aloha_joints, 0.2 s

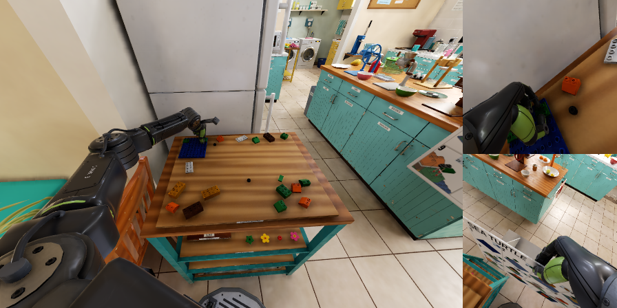R joints 134 52 -86 46 -104 113 -128, 478 -500 1288, 7 41 -91, 54 -78 -32, 0, tips 16 40 124, 21 54 126, 5 53 125, -12 52 121, -27 50 109. L joints 76 48 -81 58 58 -53 43, 659 440 864, 2 1 -100, -92 -40 -2, 8, tips 18 -31 107, 18 -62 108, 6 -44 68, -10 -42 60, -22 -40 54. Torso joints 383. Base. Head 24 41. Camera 100 33 1360, 69 30 -66, 40 -92 0
[1.331, 0.840, -1.413, 1.018, 1.012, -0.934, 0.750, 0.08, 0.018, -0.031, 0.107, 0.018, -0.062, 0.108, 0.006, -0.044, 0.068, -0.010, -0.042, 0.060, -0.022, -0.040, 0.054, 2.331, 0.906, -1.507, 0.810, -1.808, 1.964, -2.228, 0.00, 0.016, 0.040, 0.124, 0.021, 0.054, 0.126, 0.005, 0.053, 0.125, -0.012, 0.052, 0.121, -0.027, 0.050, 0.109, 0.383, 0.000, 0.000, 0.000, 0.410, 0.721]

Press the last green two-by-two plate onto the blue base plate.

[1.330, 0.839, -1.413, 1.018, 1.013, -0.933, 0.750, 0.04, 0.018, -0.032, 0.105, 0.018, -0.058, 0.107, 0.006, -0.044, 0.068, -0.010, -0.042, 0.059, -0.022, -0.040, 0.054, 2.332, 0.904, -1.507, 0.806, -1.808, 1.965, -2.230, 0.00, 0.018, 0.059, 0.116, 0.020, 0.039, 0.119, 0.005, 0.050, 0.123, -0.012, 0.050, 0.121, -0.027, 0.050, 0.109, 0.383, 0.000, 0.000, 0.000, 0.410, 0.721]
